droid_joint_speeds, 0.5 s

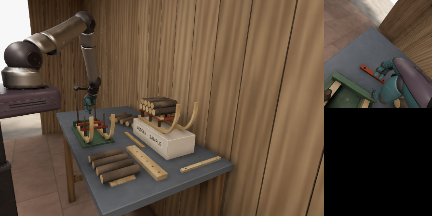R joints -17 61 14 92 -104 -17 55, 493 328 103, 0 0 -100, 27 96 0, 30, tips 15 24 124, 24 69 125, 6 69 125, -10 40 66, -21 39 59. Torso joints 848. Base. Camera -191 -846 465, 76 61 -24, 63 -77 4

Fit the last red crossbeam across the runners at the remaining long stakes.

[-0.01, 0.05, 0.00, -0.04, 0.01, 0.01, -0.02, 0.68, 0.000, 0.000, 0.000, 0.000, 0.000, 0.000, 0.000, 0.000, 0.000, 0.000, 0.000, 0.000, 0.000, 0.000, 0.000, 0.000, 0.000, 0.000, 0.000]
